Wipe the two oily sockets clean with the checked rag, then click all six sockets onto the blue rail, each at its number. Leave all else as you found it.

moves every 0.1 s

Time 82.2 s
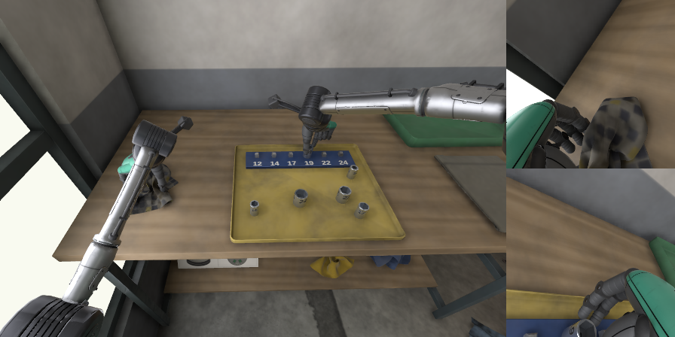C543 R541608387502600502547497588026t516524624i525565625m507565626r490543556l478542551e577527301 L432614357500600499588500452059t515490624i521416626m504416626r487419622l472415610e431594267 E499539

Rt499491500i499513500m500513500r500499505l501498506 Lr500497500
Rr500499503l501500504
Rr500500502l500500503
Rr500500502l500500502
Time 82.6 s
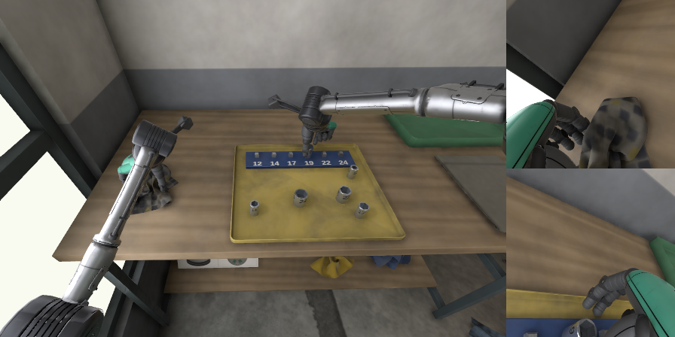C543 R541609387502600502547497588050t515514624i524579625m507580626r490541562l478540557e577527301 L432614357500600499588500452060t515491624i521416626m504415625r488415622l472413609e431594267 E499539

Rr500500502
Rr500500502
R500500500r500500502l500500501
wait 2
R500500500r500499501l501499501
hold
R500499500
R500492499 L500499500
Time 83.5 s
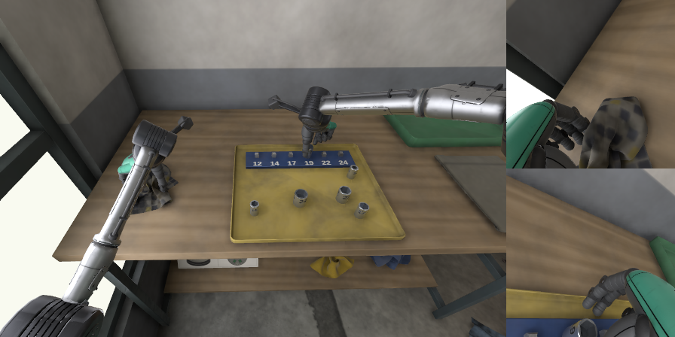C543 R541609387502600502547497588051t515514624i524579625m507580626r490540566l479539560e576528301 L432614357500600499588500452060t515491624i521416626m504415625r488415622l472413609e431594267 E499539

R501482498e504489498 L500497500
R503477491500499500500e511482494 L500490499
R507476481499497500500 L500481499
R512482469499495501500 L500472498
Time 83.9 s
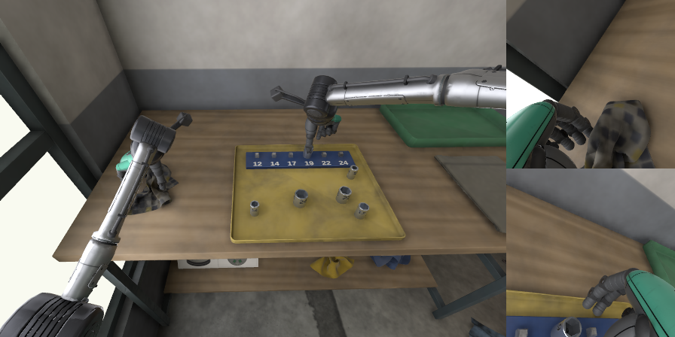C543 R542602385502600502546497589051t515514624i524579625m507580626r490540566l479539560e582521299 L432612356500600499588500452060t515491624i521416626m504415625r488415622l472413609e431593268 E499539

R517492458499494501500 L501467496
R519500450499493501500 L501466489
R520503448499493501500e546503467 L501468481500501501500e511503500
R519504449499493501500 L501475478e529510494
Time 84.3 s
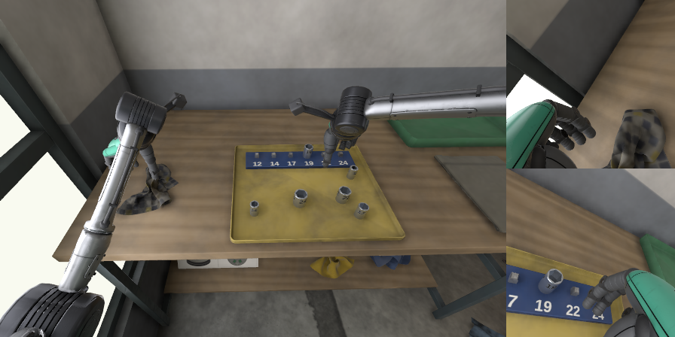C543 R549599364501600502537498593051t515514624i524579625m507580626r490540566l479539560e600519287 L432596352500600500588500452060t515491624i521416626m504415625r488415622l472413609e432592270 E499539

R518507451498494500500e538512465 L502483481500500500500e534509493
R515508460498495500500e530515470 L501491488e523505495
R511509473 L500497495e510502498
R505507486499499500500
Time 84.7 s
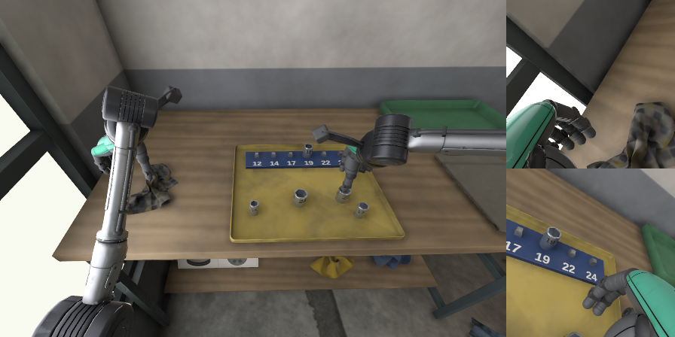C543 R555602348500600500531500595051t515514624i524579625m507580626r490540566l479539560e613523276 L433591347500600500587500452060t515491624i521416626m504415625r488415622l472413609e442595268 E499539

R502503495
hold
hold
hold
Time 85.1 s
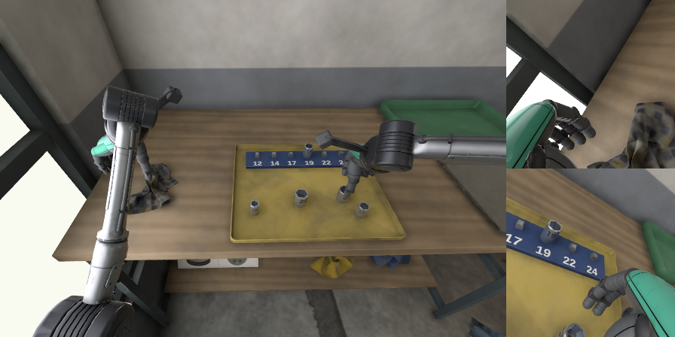C543 R556602346500600500530500595051t515514624i524579625m507580626r490540566l479539560e614524274 L433592347500600500588500452060t515491624i521416626m504415625r488415622l472413609e442595268 E499539

hold
R500505500t500503500i500497500m500496500
R501512500t500505500i500495500m500494500
R501521500t500505500i500495500
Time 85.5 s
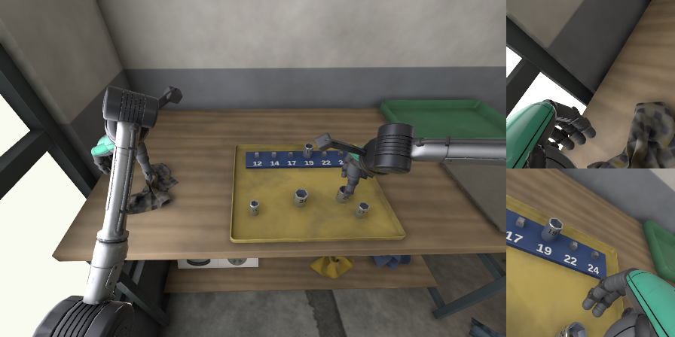C543 R557605346500600500530500595046t515516624i524577625m507576626r490540566l479539560e614525275 L433592347500600500588500452060t515491624i521416626m504415625r488415622l472413609e442595268 E499539

R501526500t500505500i500495500m500494500
R501523500t500504500i500495500m500494500
R501516500t500504500i500495500m500494500
R500508500t500504500i500495500m500494500
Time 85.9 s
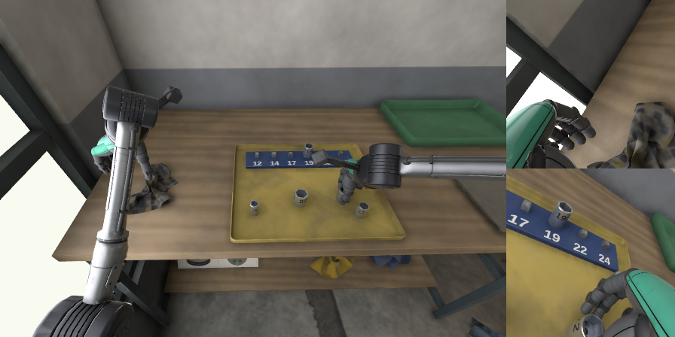C543 R557613346500600500530500595035t515521624i524571625m507570626r490540566l479539560e612528277 L433592347500600500588500452060t515491624i521416626m504415625r488415622l472413609e442595268 E499539

Rt500504500i500495500m500494500
Rt500505500i500495500m500494500
Rt500505500i500495500m500499499
Rt500500499i500494500
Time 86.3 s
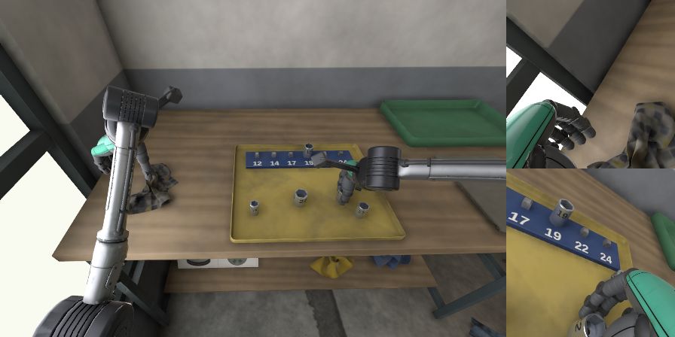C543 R557615346500600500530500595026t515524625i524565626m507565626r490540566l479539560e612529277 L433592347500600500588500452060t515491624i521416626m504415625r488415622l472413609e442595268 E499539

Rt500503500i500499500m500496499
R500499500t501512497i499495498m499491497r500500499l500500499e502504498
R500496500t502521495i498493497m499489497r500500497l500500497e504504496
R501486500t502521494i498492497m499490496l501500497
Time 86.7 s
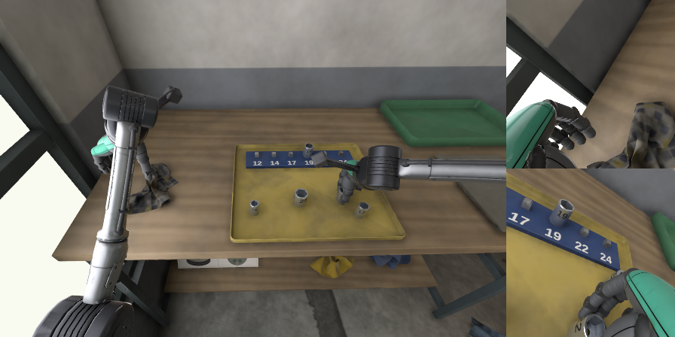C543 R557614346500600500530500595023t515525625i524563625m506564626r490540565l479539558e613530276 L433591347500600500588500452060t515491624i521416626m504415625r488415622l472413609e442595268 E499539

R500476501t502521494i499491497m500490496r500500497
R499470509501502500500t502521494i499490497m500489496r500500497l501501497
R498470518500503500500t502523493m500488495
R497477534500505500500t502525492i498488497m499487495r500500497
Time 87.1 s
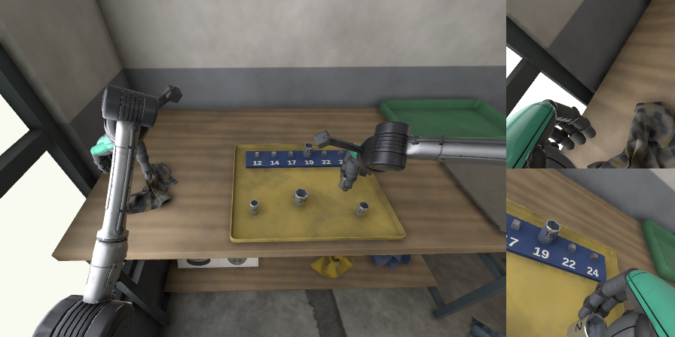C543 R556603350500600500533500595023t515526624i524563625m506564626r490540561l479540555e613527276 L433591347500600500588500452060t515491624i521416626m504415625r488415622l472413609e442595268 E499539

R496485547500506500500t502527491i498488496m499486494r500500497l500500498e476493527
R495492554500507500500l500500498e468494532
R495493556500508500500r500501498l500500498e465497531
R496497552500507500500l500501498e464504529
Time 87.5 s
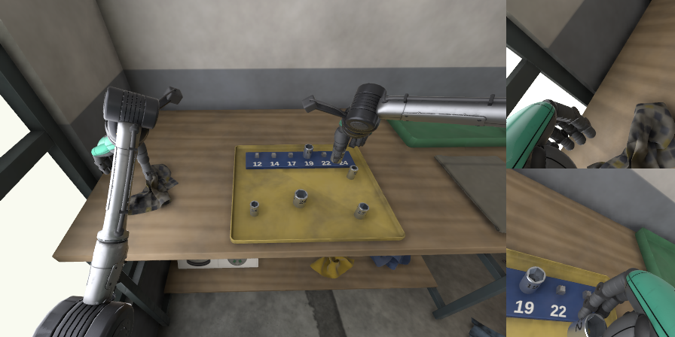C543 R555599372500600499542501591022t515526624i524563625m505563626r490540558l479540553e600525289 L433592347500600500588500452060t515491624i521416626m504415625r488415622l472413609e442595268 E499539

R496502546501505500500e466508525
R498503534r499501499
R499504522501501500500
R500502510
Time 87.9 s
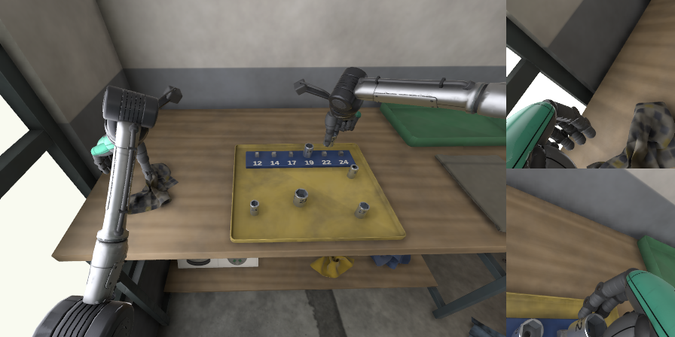C543 R553600387500600499546501589022t515526624i524563625m505563626r490541557l479541551e589528296 L433591346500600500588500452060t515491624i521416626m504415625r488415622l472413609e442595267 E499539

Rr500501499l500501500
hold
hold
R500504500
